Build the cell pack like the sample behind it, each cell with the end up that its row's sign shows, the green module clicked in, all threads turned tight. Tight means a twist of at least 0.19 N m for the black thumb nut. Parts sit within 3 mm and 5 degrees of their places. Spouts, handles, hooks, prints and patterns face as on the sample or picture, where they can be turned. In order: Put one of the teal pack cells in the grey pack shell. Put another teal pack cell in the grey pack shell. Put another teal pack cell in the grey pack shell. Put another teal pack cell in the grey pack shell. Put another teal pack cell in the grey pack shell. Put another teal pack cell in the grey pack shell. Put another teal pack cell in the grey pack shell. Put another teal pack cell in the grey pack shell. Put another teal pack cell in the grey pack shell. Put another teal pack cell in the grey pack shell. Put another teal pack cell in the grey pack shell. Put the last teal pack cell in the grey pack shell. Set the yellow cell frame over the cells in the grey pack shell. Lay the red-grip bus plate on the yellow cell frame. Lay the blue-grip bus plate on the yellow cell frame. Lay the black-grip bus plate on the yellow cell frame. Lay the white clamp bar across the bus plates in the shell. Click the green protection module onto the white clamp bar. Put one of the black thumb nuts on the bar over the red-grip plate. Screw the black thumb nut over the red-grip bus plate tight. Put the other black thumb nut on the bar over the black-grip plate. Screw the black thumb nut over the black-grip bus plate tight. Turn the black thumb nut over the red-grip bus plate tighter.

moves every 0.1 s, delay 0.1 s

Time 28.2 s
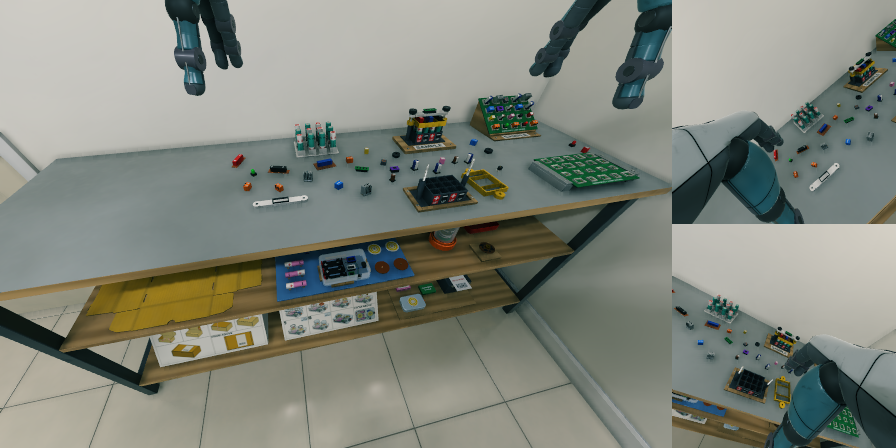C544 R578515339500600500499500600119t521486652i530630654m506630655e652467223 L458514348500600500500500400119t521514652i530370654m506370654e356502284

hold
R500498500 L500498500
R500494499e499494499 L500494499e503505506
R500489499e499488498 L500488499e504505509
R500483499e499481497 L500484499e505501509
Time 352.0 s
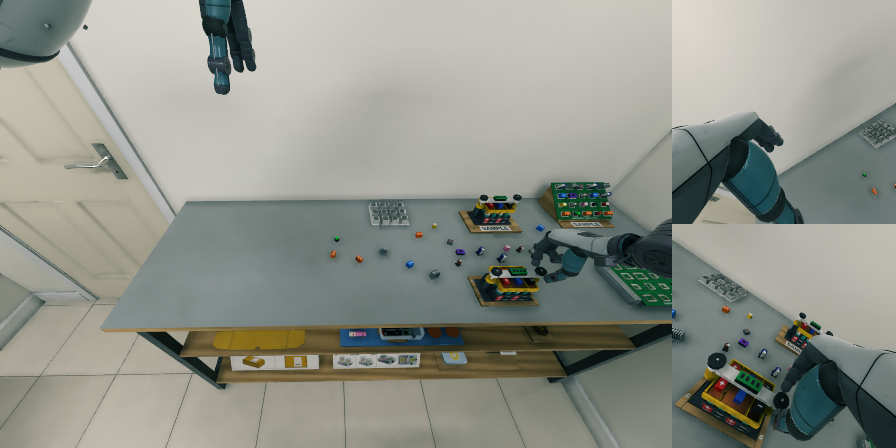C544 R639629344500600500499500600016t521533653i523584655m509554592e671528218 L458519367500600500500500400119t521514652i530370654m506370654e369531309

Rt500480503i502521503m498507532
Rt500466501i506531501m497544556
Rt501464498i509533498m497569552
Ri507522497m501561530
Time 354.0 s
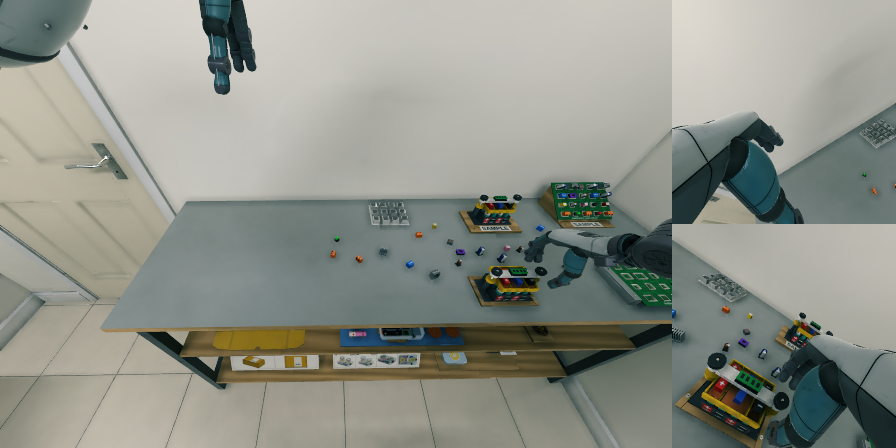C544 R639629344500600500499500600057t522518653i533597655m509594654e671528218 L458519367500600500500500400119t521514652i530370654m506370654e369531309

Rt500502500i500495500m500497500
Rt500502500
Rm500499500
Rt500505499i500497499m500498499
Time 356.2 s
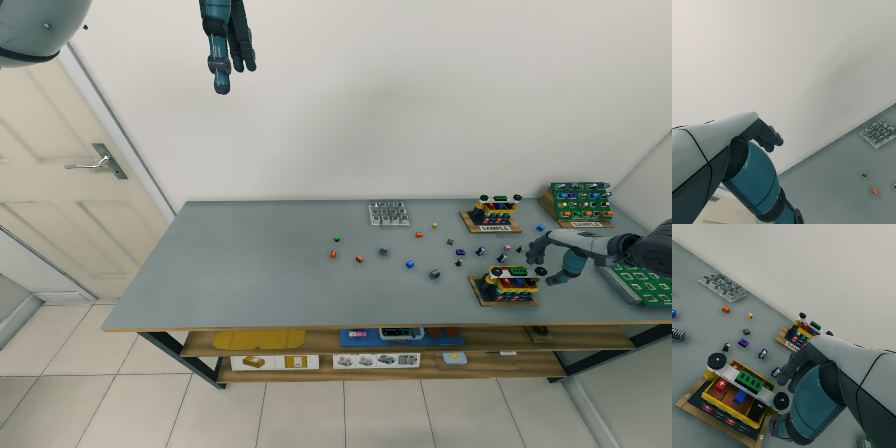C544 R639629344500600500499500600044t521525653i533590654m509590654e671528218 L458519367500600500500500400119t521514652i530370654m506370654e369531309

R500503500500494499500t500505500
R500503500500494500500t500505500i500495500m500496500
Rt500502500i500499500m500499500
Rt500506499i500498500m500498500
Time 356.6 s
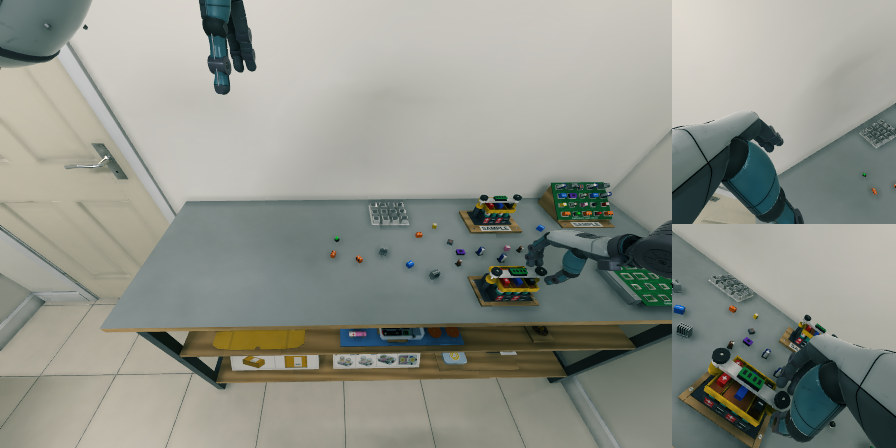C544 R639630344501600500492500600034t522530653i533585654m509585654e671528218 L458519367500600500500500400119t521514652i530370654m506370654e369531309

Rt500499500i501500500m501500500
Rt500503500i500498500m500498500
Rt500499500i500499500m500500501
Ri499500500m499500500
Ri500501500m500501500
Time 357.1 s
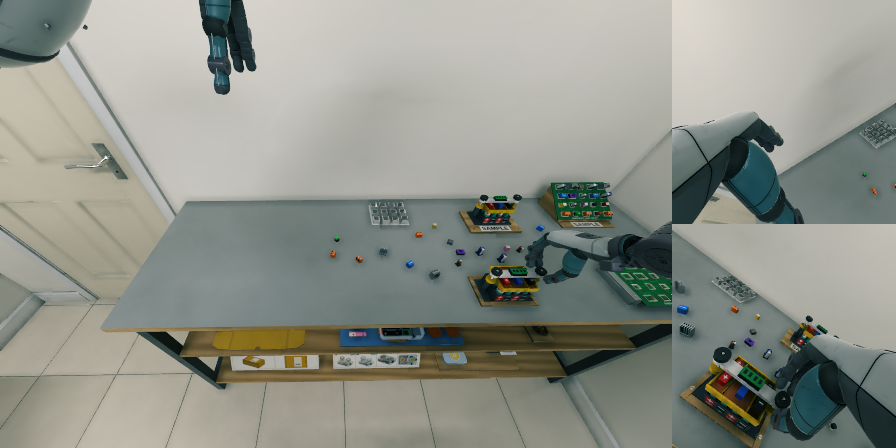C544 R639630344500600500491500600030t522533653i533583654m509584655e671528218 L458519367500600500500500400119t521514652i530370654m506370654e369531309

hold
Rt500501500i500499500m500498500
Rt500504500i500495500m500494500
Rt500508500i500491500m500491500
Rt500510500i500490500m500495500
Rt500502500i500495500m500495500
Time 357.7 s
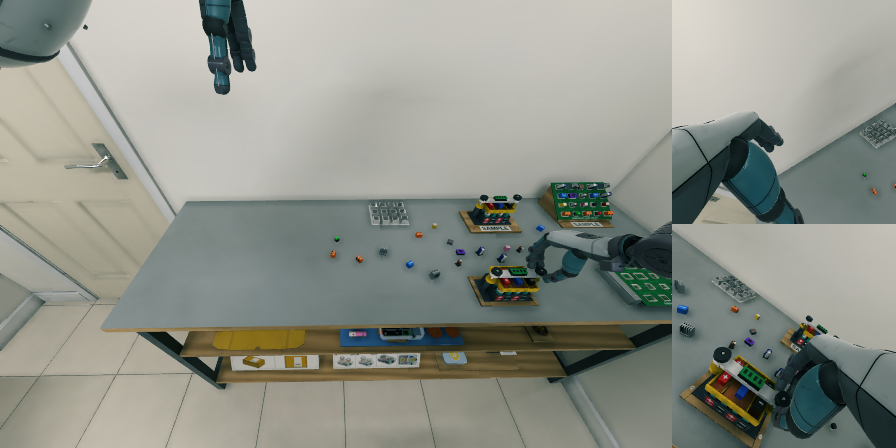C544 R639630344500600500491500600020t522537653i534578655m509577655e671528218 L458519367500600500500500400119t521514652i530370654m506370654e369531309

Rt500505499i500497499m500497499
Rt502521493i498490496m500490496
Rt504535486i497483493m499484492
Rt505539482i497481492m499483491
Rt505536485i497481493m499484492
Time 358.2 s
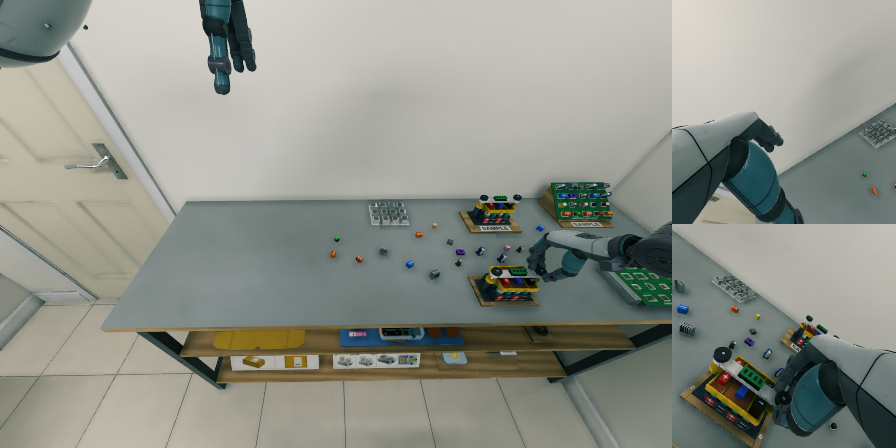C544 R639630344500600500491500600015t521540653i534576654m509574654e671528218 L458519367500600500500500400119t521514652i530370654m506370654e369531309

Rt506538483i496479492m499483492
hold
R499500500500501500500t505533487i496482494m499485494
R499500500500507500500t505531488i497483494m499486494
R499500500500515500500t506535486i497481493m498484493
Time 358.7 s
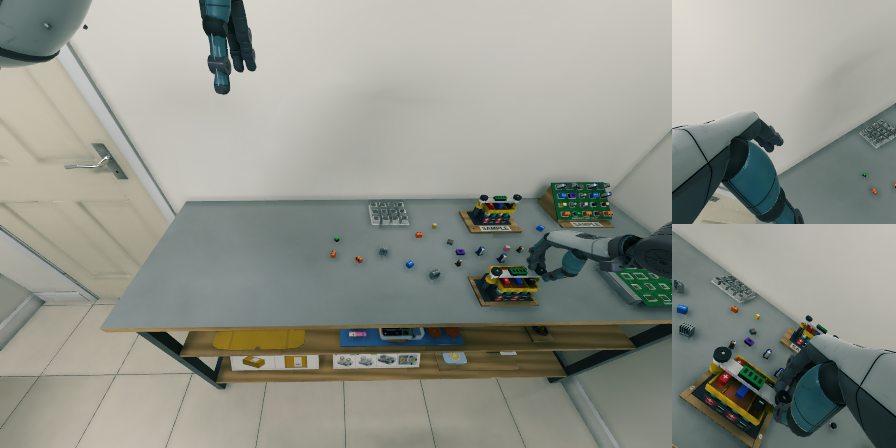C544 R639630344500600500492500600014t521540653i534576655m509574654e671528218 L458519367500600500500500400119t521514652i530370654m506370654e369531309

R499500500500518500500t506538483i497479491m498482491
R499500500500518500500t507537484i496479492
R499500501500518500500m500483492
R499499501500517499500t508537484
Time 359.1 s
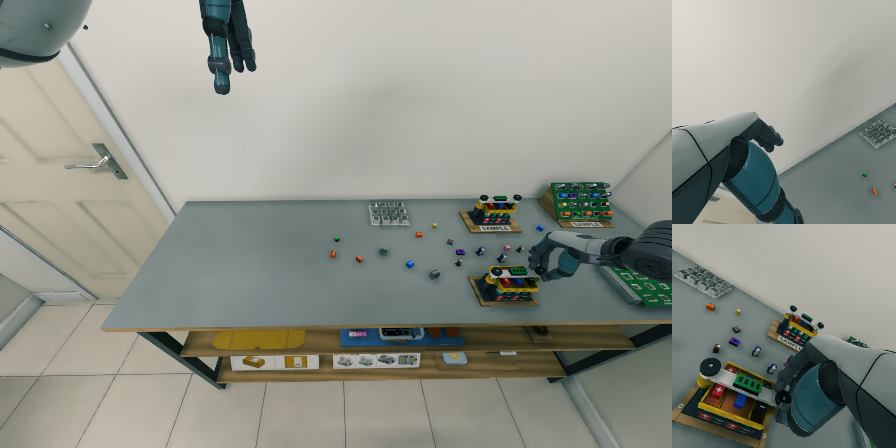C544 R639630344500600500516500599014t520540652i534575654m508573654e671529219 L458519367500600500500500400119t521514652i530370654m506370654e369531309

R499500500500515499500
R499500500500514500500
R499500500500513500500
R499500500500513500500t508536485i497480492m498484492
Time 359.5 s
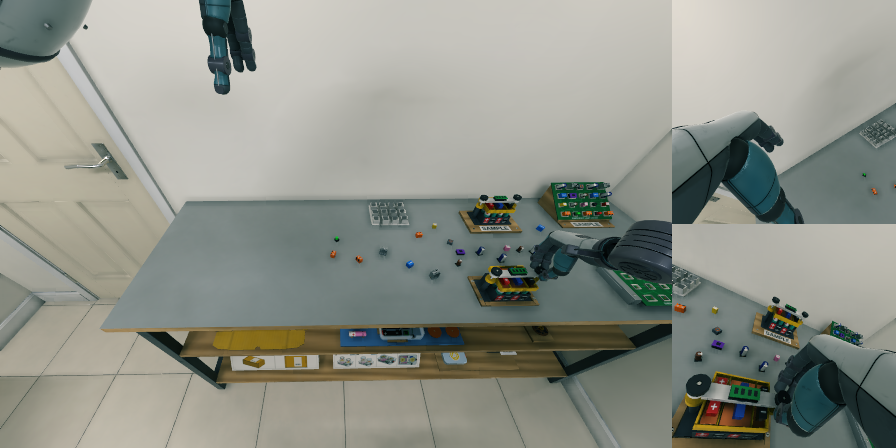C544 R639630344500600501537499593014t519540652i533576655m510574654e671531220 L458519367500600500500500400119t521514652i530370654m506370654e369531309

R499500500499514500500
R499500500499514500500t509534486i497481493
R499500500500513499500t510534486
R499500500500513499500
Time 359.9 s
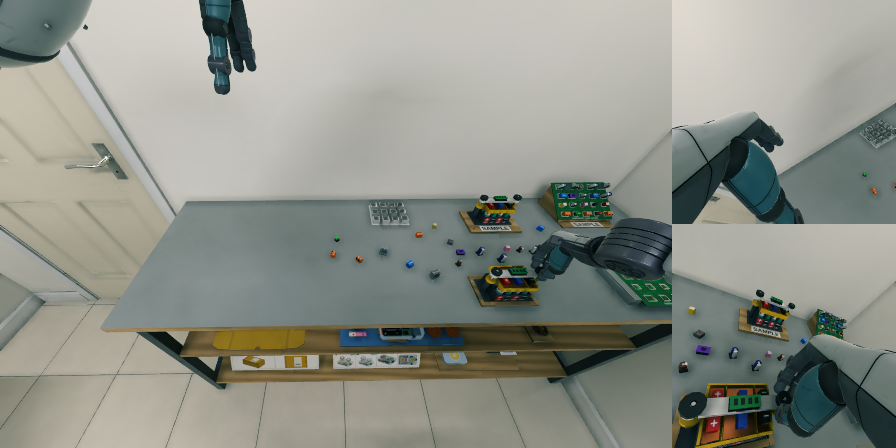C544 R638630344500600500553500585014t518540652i534574654m509575654e671534223 L458519367500600500500500400119t521514652i530370654m506370654e369531309

R500500500500510500500t512534486
R500500500499507500500
R499499500499505500500
R499500501500505500500
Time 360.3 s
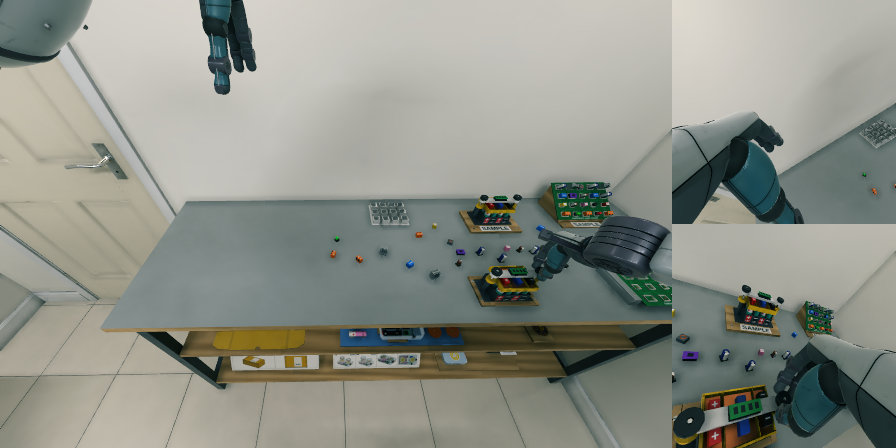C544 R638630344501600500563499577014t517541652i534574654m508575654e671537225 L458519367500600500500500400119t521514652i530370654m506370654e369531309

R499500500500505500500t513533487
R500499500500504500500t511525491i497488495m499487494
Rt504509498i499496499m500495498
Rt500499500i500501500m500501500
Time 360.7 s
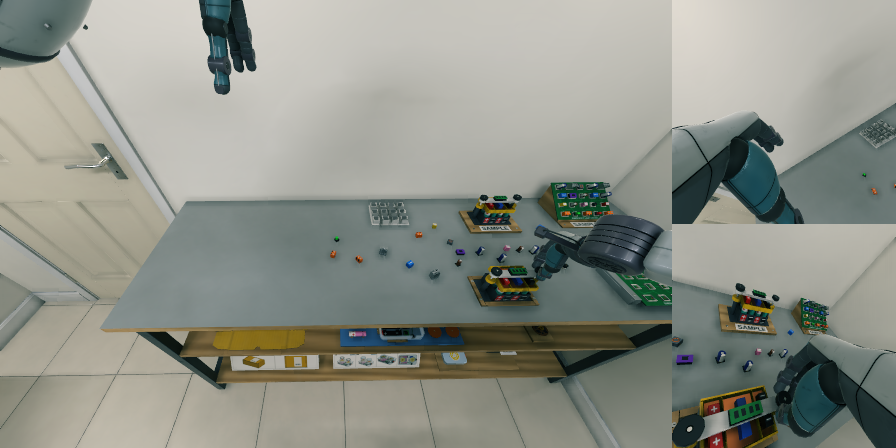C544 R638630344500600501567499574014t517540652i534574654m508575654e671538226 L458519367500600500500500400119t521514652i530370654m506370654e369531309

R499500500499501500500
R499500500t501500500i500501500m500501500
Rt501500500i500501500
R500500500t501498500i500503500m500502500
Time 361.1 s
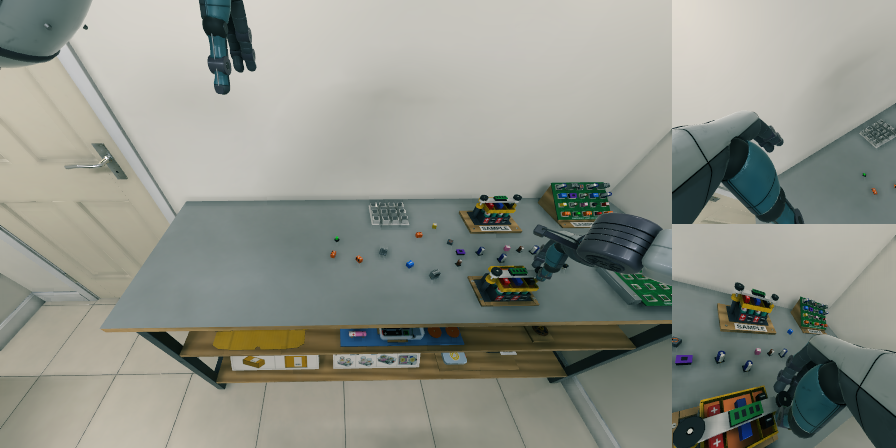C544 R638630344500600500568500573018t516538653i535576655m508577655e671539227 L458519367500600500500500400119t521514652i530370654m506370654e369531309

Rt502494500i499507500m500506500
Rt504492500i499509499m501508499
Rt504495501i499505500m501506500
Rt503499501m501502500
hold
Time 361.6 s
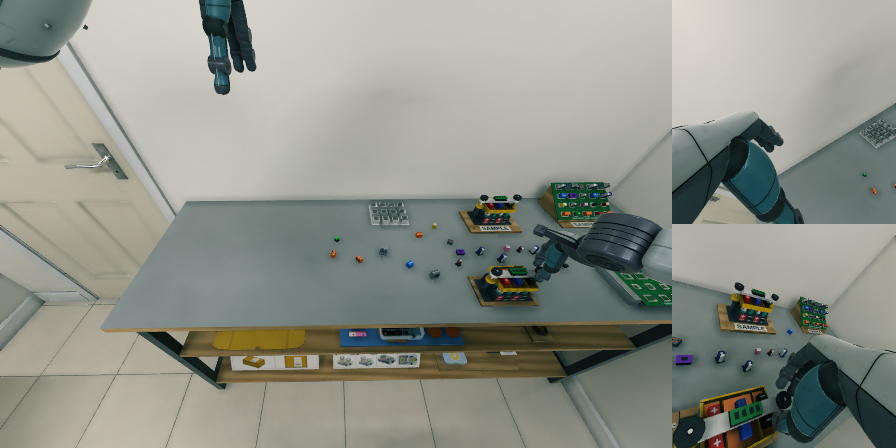C544 R638630344500600500568500573033t520531653i534584654m509585654e671539227 L458519367500600500500500400119t521514652i530370654m506370654e369531309

R500500500500499500500m500499500
R500500500500492500500
R500500500500485500500
R501500499500481500500
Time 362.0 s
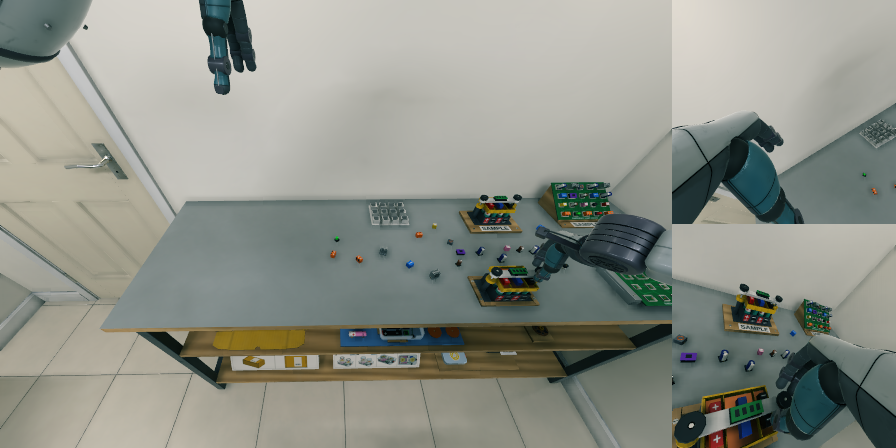C544 R638630344501600500563500578031t521532654i534584655m509584655e671538226 L458519367500600500500500400119t521514652i530370654m506370654e369531309

R501500499501480500500
R502500500501481501500
R501500500500481501500
R501500500500480500500
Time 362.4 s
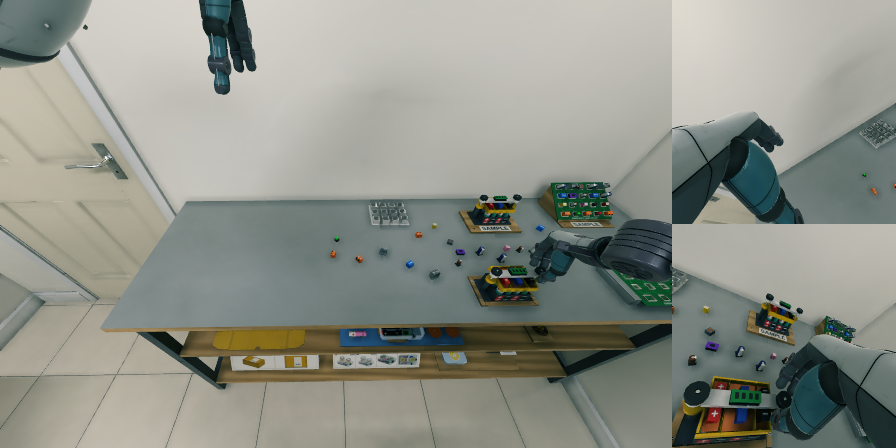C544 R638630344501600500539500592031t521532654i534584655m509584655e671533222 L458519367500600500500500400119t521514652i530370654m506370654e369531309

R501500500500480500500
R501500500500481501500
R501500500500481501500
R501500500500481501500e500498496
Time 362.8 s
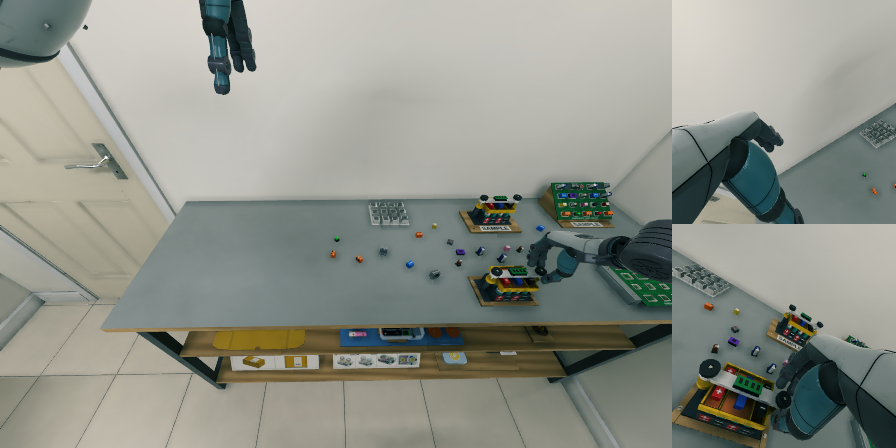C544 R638630344501600500511500599031t521532654i534584655m509584655e671529219 L458519367500600500500500400119t521514652i530370654m506370654e369531309

R501499501500482500500
R501499501501488500500
hold
hold
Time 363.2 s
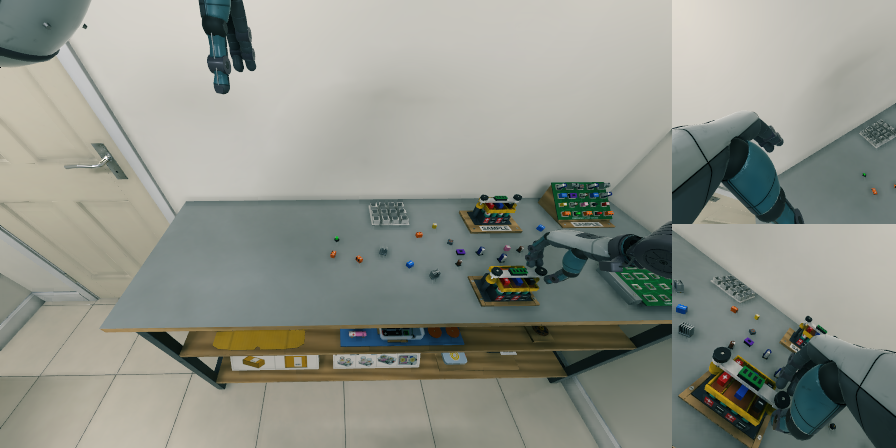C544 R639630344501600501490499600031t521532654i534584655m509584655e671528218 L458519367500600500500500400119t521514652i530370654m506370654e369531309

hold
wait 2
R500501499499500500500
hold
hold
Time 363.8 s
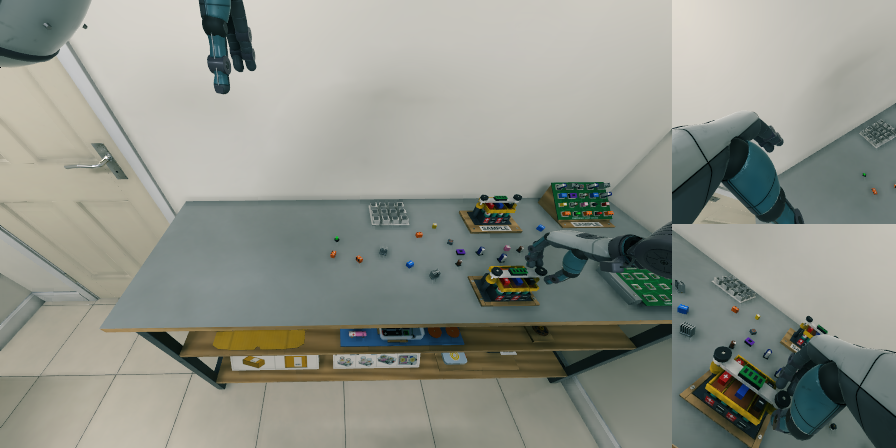C544 R639630344501600500490500600031t521532654i534584655m509584655e671528218 L458519367500600500500500400119t521514652i530370654m506370654e369531309

hold
Rt500504500i500497500m500496500
Rt500508500i500493500m500493500
Rt500511500i500490500m500490500
Rt500505500i500495500m500495500
Rt500500499i500500499m500494500
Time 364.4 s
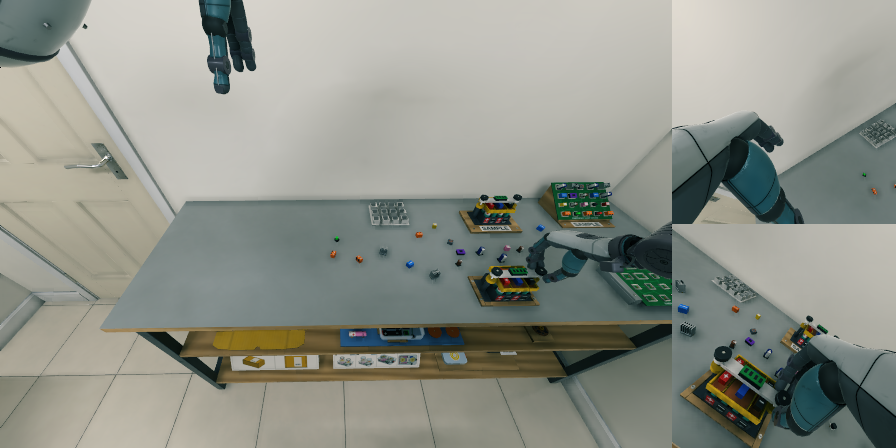C544 R639630344501600500490500600020t521538654i534578655m509578655e671528218 L458519367500600500500500400119t521514652i530370654m506370654e369531309

Rt502516495i499492497m499494497
Rt503531489i498485495m499487494
Rt504534487i497483495m499486493
Rt503530489i497486496m499488494
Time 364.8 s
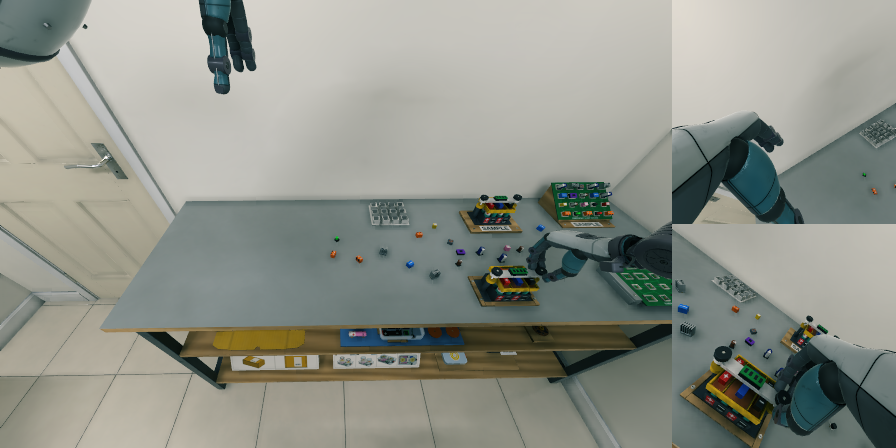C544 R639630344501600500490500600016t521540653i534577654m509575654e671528218 L458519367500600500500500400119t521514652i530370654m506370654e369531309

R500500500i497485495
Rt503530489m499487494
Rt503531488i498484495
R500500500500504500500t503532487i497484494
R499500500500511500500i497483494m500486493
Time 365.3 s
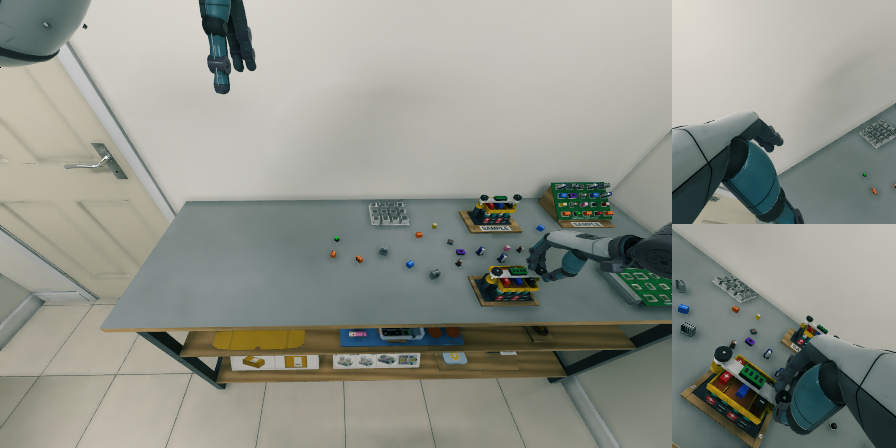C544 R639630344500600500491500600015t521540653i534576655m508575654e671528218 L458519367500600500500500400119t521514652i530370654m506370654e369531309

R499500500500517500500t504533487
R499500500500519500500t505534486
R499500500500518500500t507537484i497482493m499482491
R500500500500516499500
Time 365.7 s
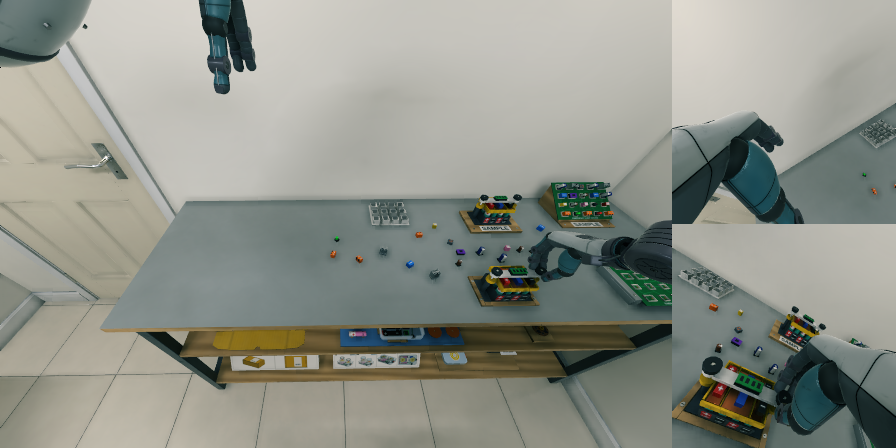C544 R638630344500600500514500599014t518541653i534575654m509576654e671529218 L458519367500600500500500400119t521514652i530370654m506370654e369531309

R500500500500515499500t510539483i497482493m498480490
R500500500500514500500t511538483
R500499501500513500500m499482491
R499499501500513500500t512536484
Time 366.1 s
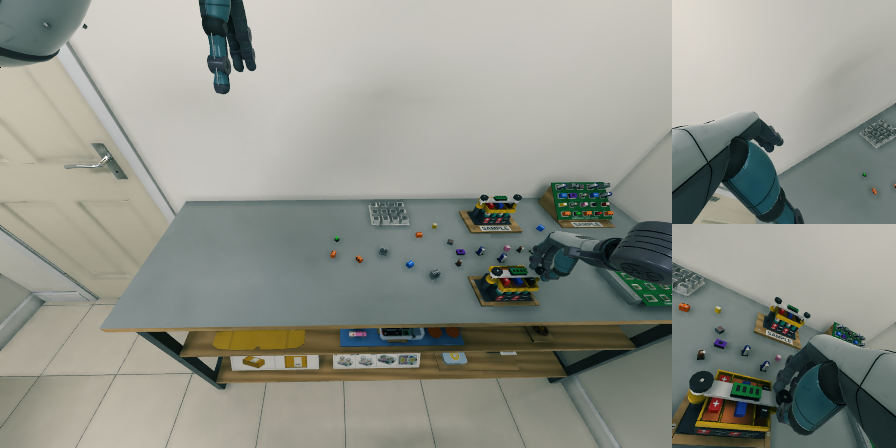C544 R639630344500600501534500594011t516543652i536574654m507574653e671531220 L458519367500600500500500400119t521514652i530370654m506370654e369531309

R499499501500513500500
R499499500499513500500
R499499500499513499500t513535485m500484492
R499499500500514499500t514534486
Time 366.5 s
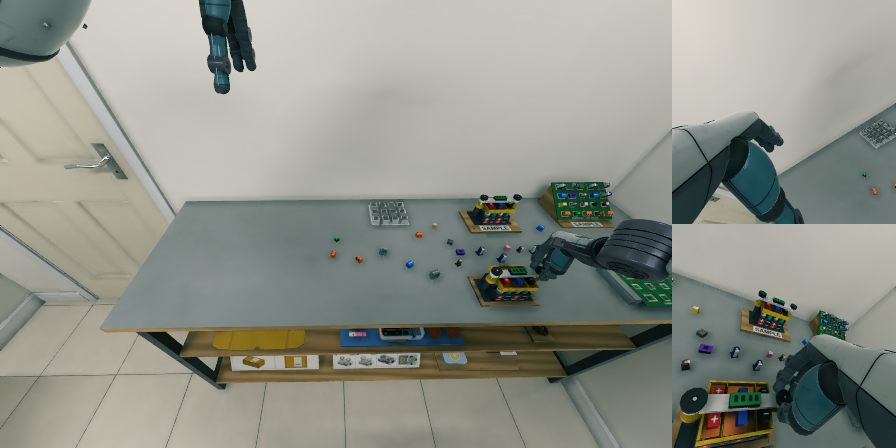C544 R638630344500600500551500586011t515543652i536574654m508575654e671533222 L458519367500600500500500400119t521514652i530370654m506370654e369531309

R499499501500512500500t515533487i495484494m499484493
R500499501499508500500t516532487
R500500500500499500500t517531487i495485494
hold
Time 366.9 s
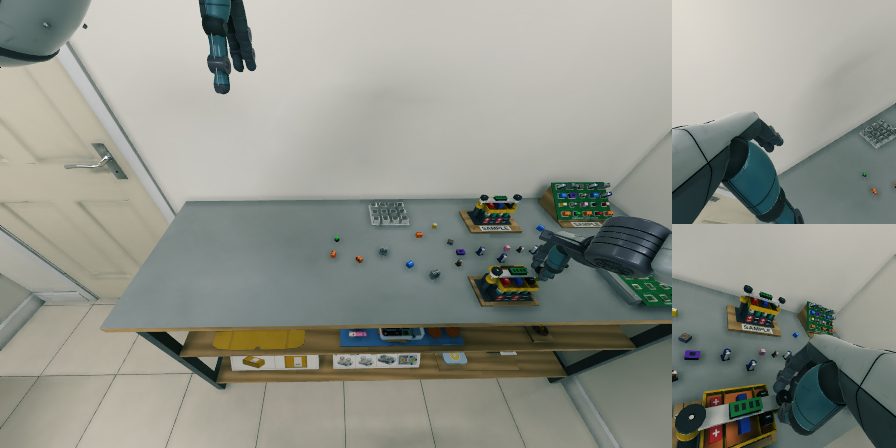C544 R638630344500600500562500579011t515543652i535574654m508576654e671537225 L458519367500600500500500400119t521514652i530370654m506370654e369531309

hold
hold
Rt517532487i495483494
Rt515528490i496486495m500487494
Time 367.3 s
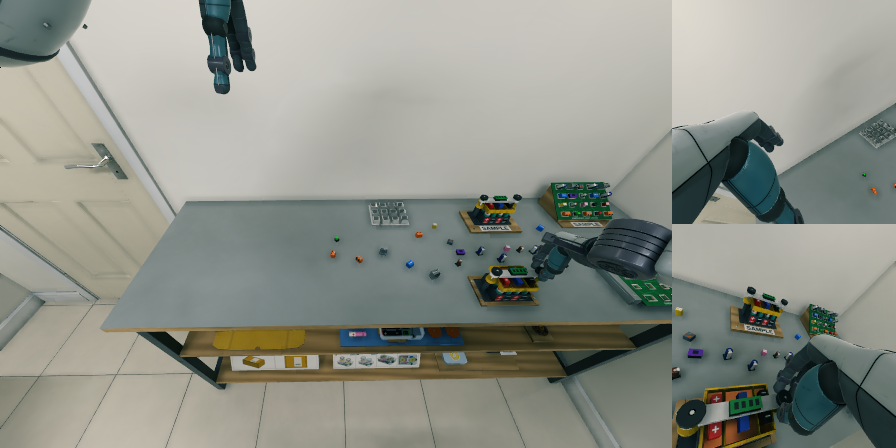C544 R638630344500600501559499581012t516543652i535574654m508575654e671536224 L458519367500600500500500400119t521514652i530370654m506370654e369531309

Rt507512497i498494498m500494498
Rt499500500i501500500m500500501
Rt500500499m500501500
Rt500500499i500501500
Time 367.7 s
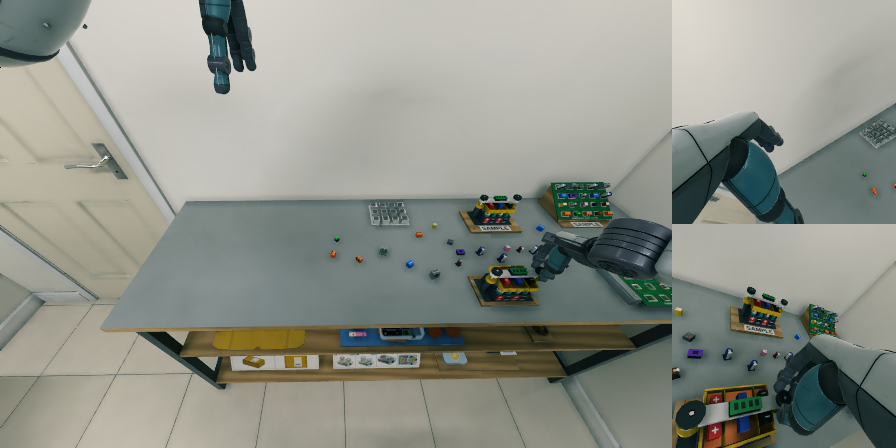C544 R638630344500600501559499581015t515541653i535575654m508576655e671536224 L458519367500600500500500400119t521514652i530370654m506370654e369531309

Rt501500499m500501499
Rt501499500i500502500m500502500
Rt503494500i500506499m500507500
Rt506490501i499511499m501511500
Rt506491501i498509500m501509500
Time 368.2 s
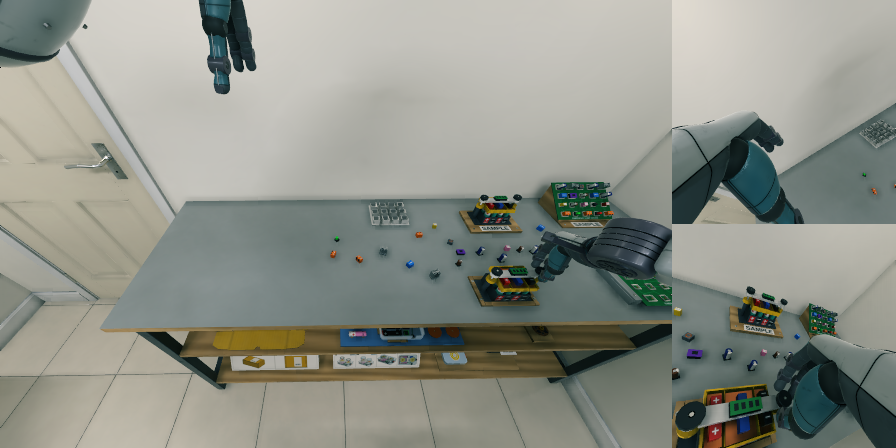C544 R638630344500600501559499580023t516537652i535580654m508580654e671536224 L458519367500600500500500400119t521514652i530370654m506370654e369531309

Rt504496501i499503501m501503501
Rm501498501
hold
hold
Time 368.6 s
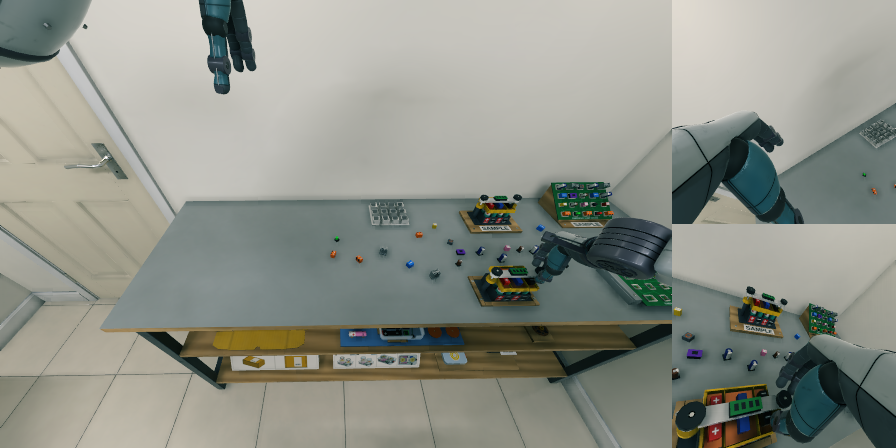C544 R638630344500600501559499580034t521530653i534585655m509585655e671536224 L458519367500600500500500400119t521514652i530370654m506370654e369531309

hold
R500495500
R499489500
R496485500500495500500
R492486500500489500500
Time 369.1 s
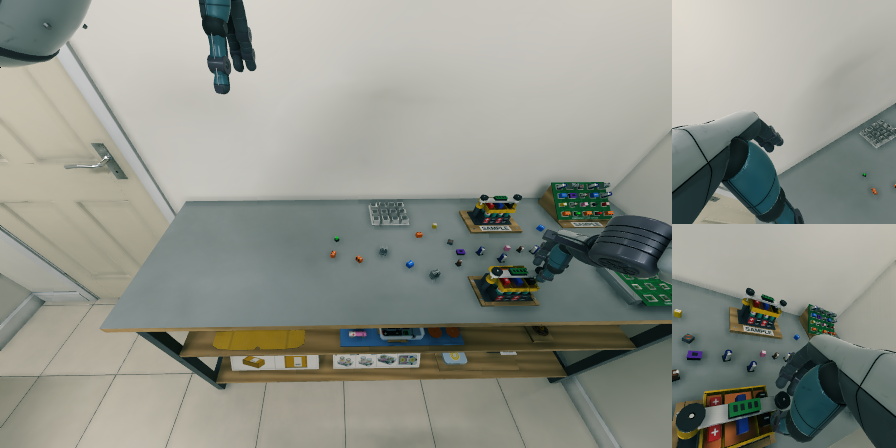C544 R638628344500600501559499580033t521531653i534585655m509584655e671535223 L458519367500600500500500400119t521514652i530370654m506370654e369531309

R489489500500484500500
R487492500500481500500
R486495500500480500500
R486497500500480501500
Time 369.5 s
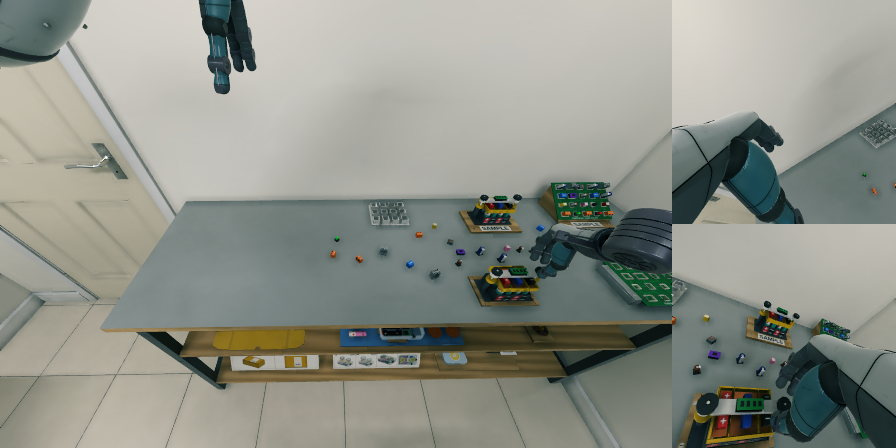C544 R634623344501600501542499591033t521531653i534585655m509584655e671531221 L458519367500600500500500400119t521514652i530370654m506370654e369531309

R485498500500481501500
R486498501500481501500
R486499501500481500500
R486500500500481500500
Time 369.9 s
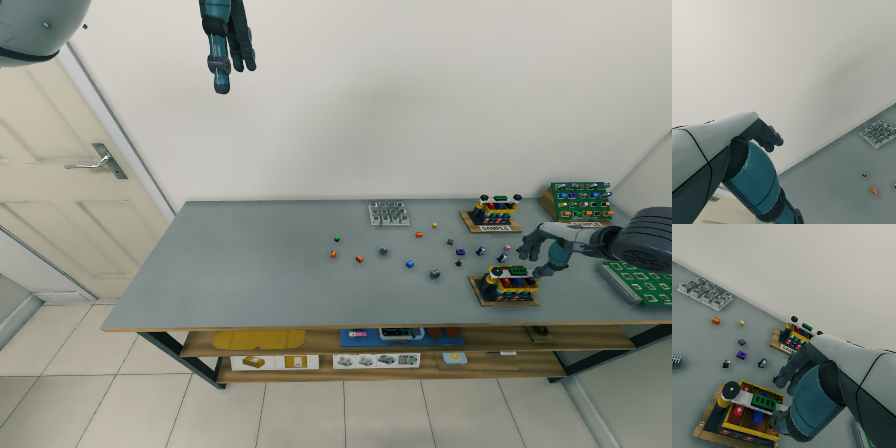C544 R628622344500600501514499599033t521531653i534585655m509584655e671529219 L458519367500600500500500400119t521514652i530370654m506370654e369531309

R486500500500480501500
R487499501500480501500
R487499501500481501500
R486500500499481500500
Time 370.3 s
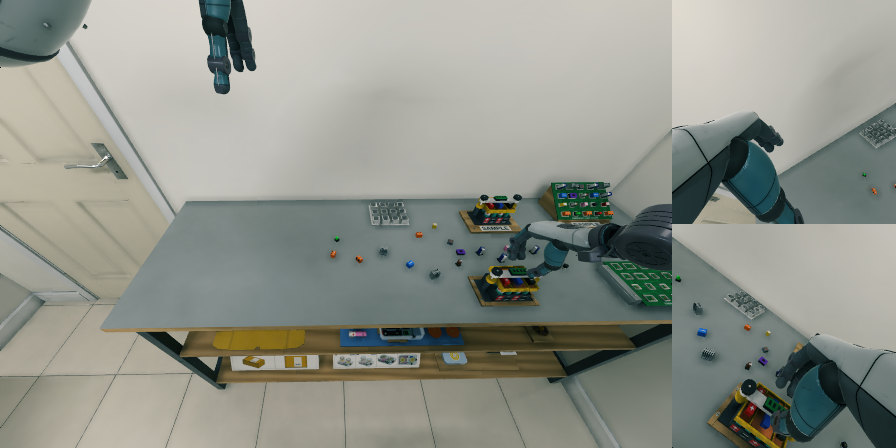C544 R622622344500600501486499599033t521531653i534585655m509584655e671529220 L458519367500600500500500400119t521514652i530370654m506370654e369531309

R486500500499481500500
R485500500500480501500
R485501500500480501500
R486501501500481500500
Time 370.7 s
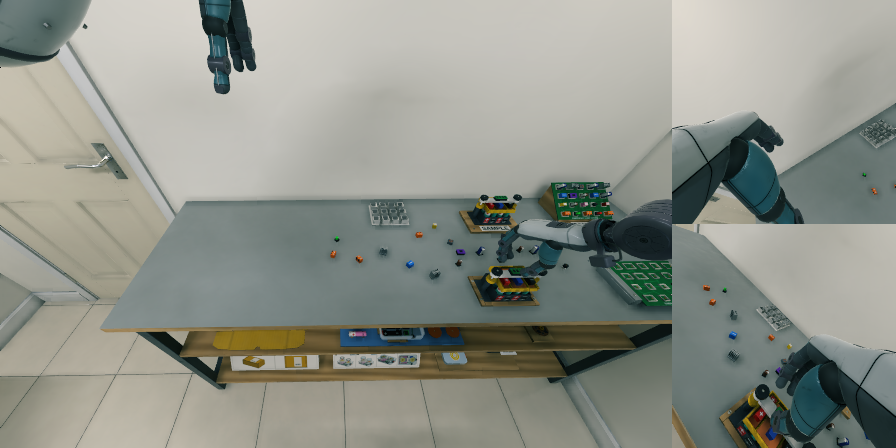C544 R616622344500600500459500591033t521531653i534585655m509584655e671532222 L458519367500600500500500400119t521514652i530370654m506370654e369531309

R487502501500482500500
R488504501500484500500
R492507500499488500500
R495508500499492500500
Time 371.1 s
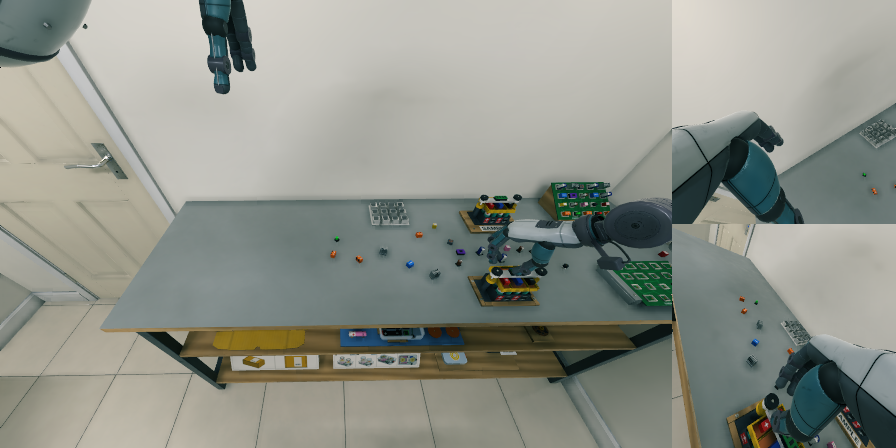C544 R610622345500600501437500578033t521531653i534585655m509584655e671537226 L458519367500600500500500400119t521514652i530370654m506370654e369531309

R498506500
hold
hold
hold
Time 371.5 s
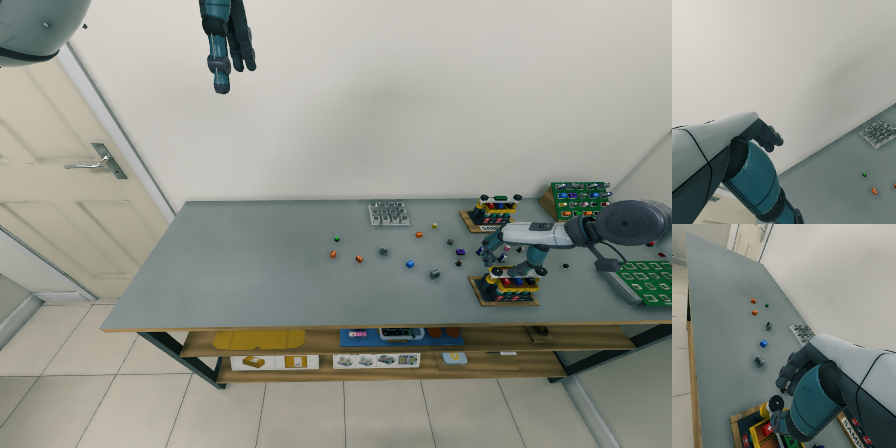C544 R609625345500600500432500573033t521531653i534585655m509584655e671540228 L458519367500600500500500400119t521514652i530370654m506370654e369531309

R500504499i499499500m500499500
R500509499t500501500
R500512499500499501500
R500511499
Rt500501500
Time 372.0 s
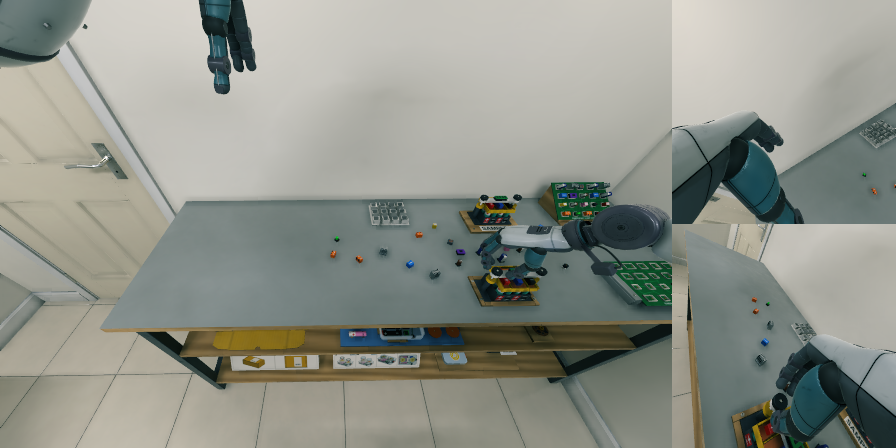C544 R609628344500600500431500573032t521531653i533584655m509584655e671540228 L458519367500600500500500400119t521514652i530370654m506370654e369531309

R500502500
hold
hold
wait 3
R500499501
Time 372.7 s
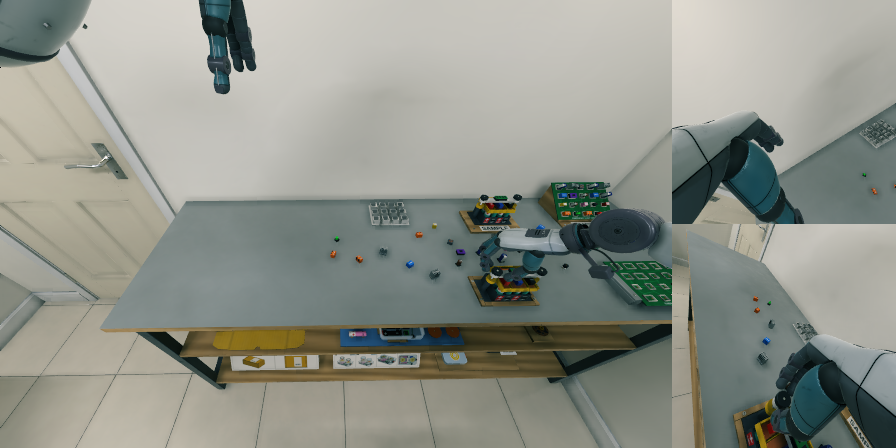C544 R609630344499600500431500573031t521532653i533584655m509583655e671541228 L458519367500600500500500400119t521514652i530370654m506370654e369531309

hold
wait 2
Rt500503500i500496500m500496500
Rt500507500i500493500m500492500
Rt500510500i500490500m500494500
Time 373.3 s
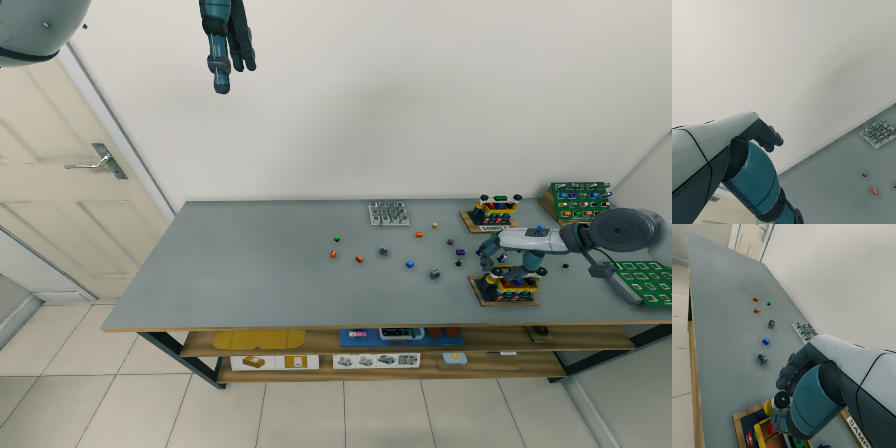C544 R609629344499600500431500573028t521533653i533582655m509582655e671541229 L458519367500600500500500400119t521514652i530370654m506370654e369531309

Rt500509500i500495500m500494500
Rt500498500i500497500m500495500
Rt502514496i499493498m499493497
Rt503529489i498485494m499487493
Rt504533487i498484494m499486492
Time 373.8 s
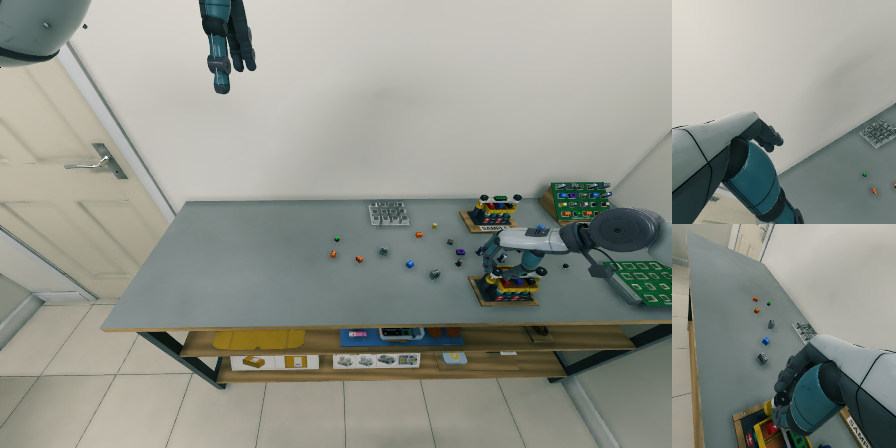C544 R609629344499600500431500573017t521538653i533576655m509574655e671541229 L458519367500600500500500400119t521514652i530370654m506370654e369531309

Rt503529489i498487495m499489495
R500499500501500500500t503533487i497483494m499486494
Rt504537485i496481493m499485493
Rt504540482i496479491m499484492
R500500500500504500500
